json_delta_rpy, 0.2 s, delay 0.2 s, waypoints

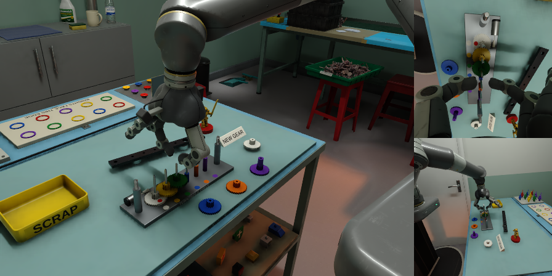R 547 140 104, 8 1 -100, 98 17 9, 21, tips 0 -23 157, 30 125 157, 0 21 160, -30 124 157. Base. Camera 34 471 493, 68 -55 -49, -62 -79 3

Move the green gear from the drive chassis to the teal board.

{"arm": {"position": {"x": 0.0, "y": 0.0, "z": -45.0}, "rotation": {"roll": 0.0, "pitch": -0.2, "yaw": 0.4}, "thumb": {"thumb_x": 0.0, "thumb_y": -0.7, "thumb_z": -0.2}, "index": {"index_x": 0.0, "index_y": 0.4, "index_z": -0.1}, "middle": {"middle_x": 0.0, "middle_y": -0.4, "middle_z": 0.0}, "ring": {"ring_x": 0.0, "ring_y": -0.5, "ring_z": 0.5}}, "base": {"forward": 0.1, "left": 0.0, "turn_left": 0.0}}
